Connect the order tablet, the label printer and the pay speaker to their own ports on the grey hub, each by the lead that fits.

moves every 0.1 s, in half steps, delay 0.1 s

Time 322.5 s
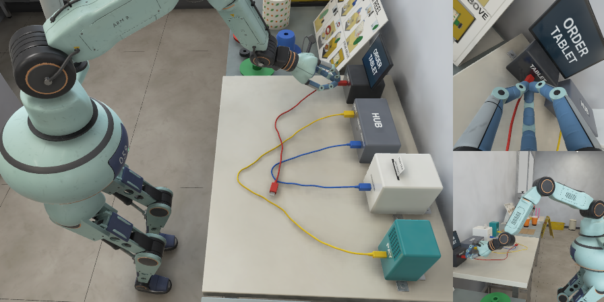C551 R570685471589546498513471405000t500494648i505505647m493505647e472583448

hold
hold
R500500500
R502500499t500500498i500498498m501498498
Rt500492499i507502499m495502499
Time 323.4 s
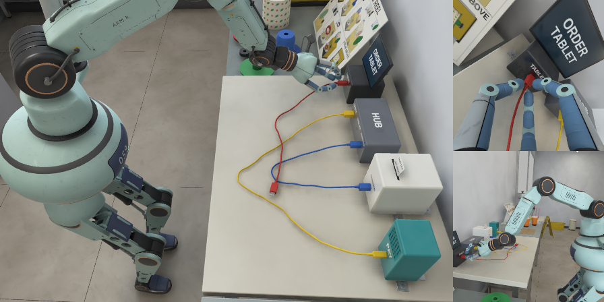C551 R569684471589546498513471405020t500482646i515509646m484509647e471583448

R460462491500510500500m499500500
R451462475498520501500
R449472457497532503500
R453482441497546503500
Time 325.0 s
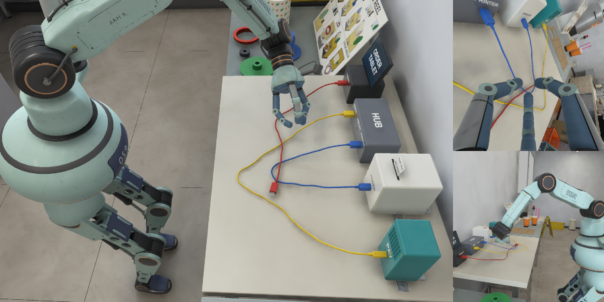C551 R533675417513550414415461465024t500480647i517510647m483510647e471579445

R467528424501554504500
R468538428502552506500
R473538439501544504500
R480530454501532502500
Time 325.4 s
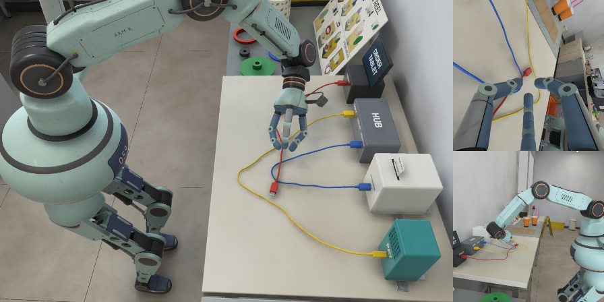C551 R524682401477550416409458499024t500480647i517510647m483510647e477588436

R487518471501520502500
R494508487
hold
R500500500500500500500
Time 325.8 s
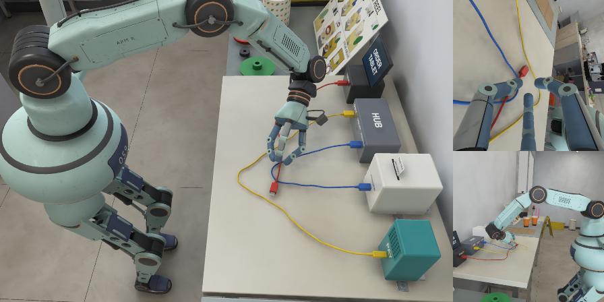C551 R521685396466550420410457511024t500480647i517510647m483510647e480594430

R500500500
hold
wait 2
R497500489506498498500t500495500i504502500m496502500
R491502471511494495500
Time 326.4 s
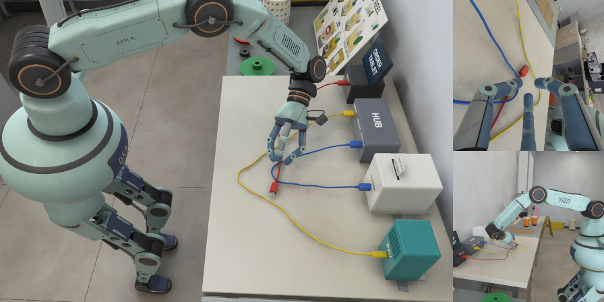C551 R521685395466550420410457510024t500480647i517510647m482510647e480594430

R484504448520492492500
R479506435528490489500t500499500
R480514441526490490500
R484524455521492494500
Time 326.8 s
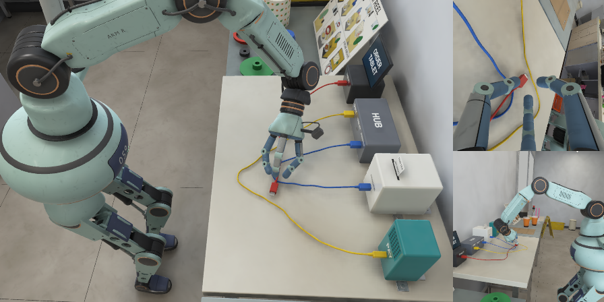C551 R518687384475565428408462498033t500475647i521512647m479512647e478581423

R493530475511496497500
R500530492
R499524498502500499500
R500514500
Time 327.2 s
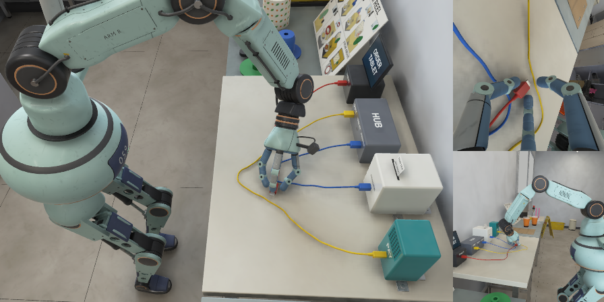C551 R517693380478570432407464493033t500475647i521512647m479512647e478579418

R498508501
hold
Rt500498501m499500500
Rt500497501
Rt500496502
hold
Rt500503502i495497500m504497501
R498504501t500510501i490494500m509494501
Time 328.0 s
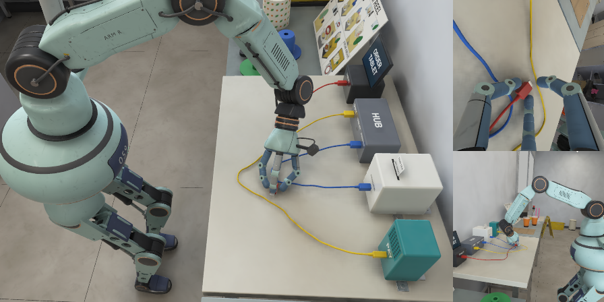C551 R517694380479571433407465492031t500478646i521512647m480513646e478579417

Ri490494500m510494500
Rt500504499i495497498m505496498
Rt500505496i494496495m508493494
R500504500t500508494i491495493m512490491
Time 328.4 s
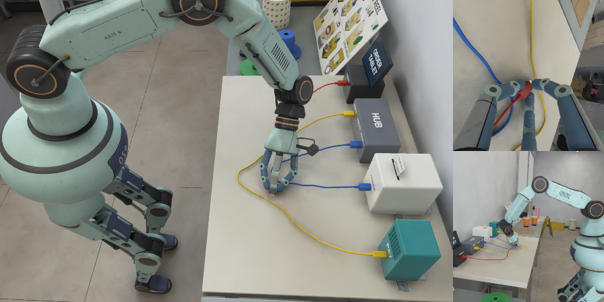C551 R517694380479571433407465492016t500485647i512507647m485511648e478579417

R500504500t500507496i495497496m508492494
Rt500503499i501501501m503494498
R498504501t500503499i503502502m503492497
Rt500504498i501501501m505490496
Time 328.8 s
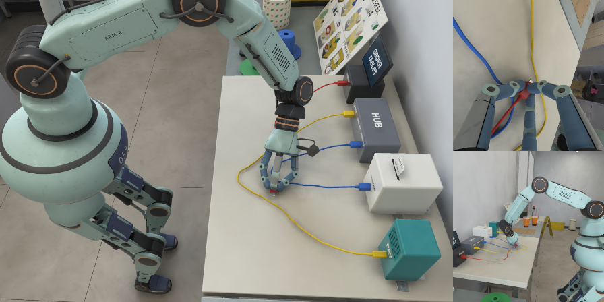C551 R517695380479571433407465492011t500485645i506504641m487511646e478580417

Rt500505498i498499499m507490495
Rt500506497i496498498m508489494
Rt500507497i496498498m509489494
hold
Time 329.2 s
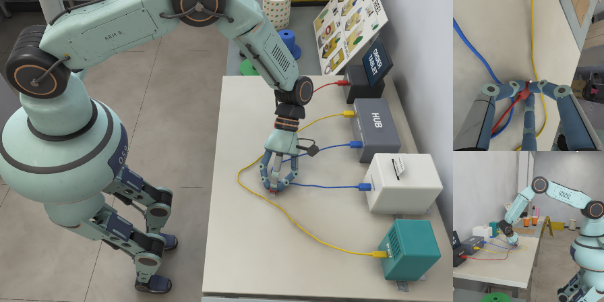C551 R517695380479571433407465492011t500485645i507504642m486511646e478580417

Ri499499499
R500500500500498500500
R501492502500496500500
R504482507500492500500
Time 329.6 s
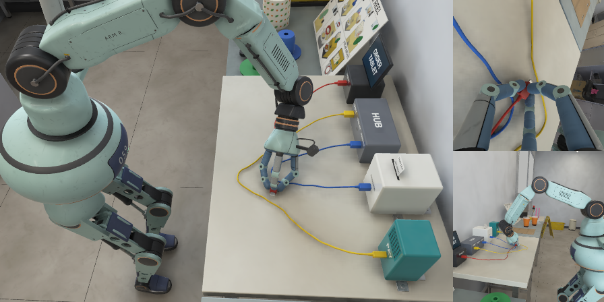C551 R517695380479571432407465492010t500485645i505503641m486511646e478580418

R510468520500480500500t500504498i503502502m504490496
R517458535500466500500
R521458550500454500500t500505498
R525464561500444500500t500503499i504502502m502495498
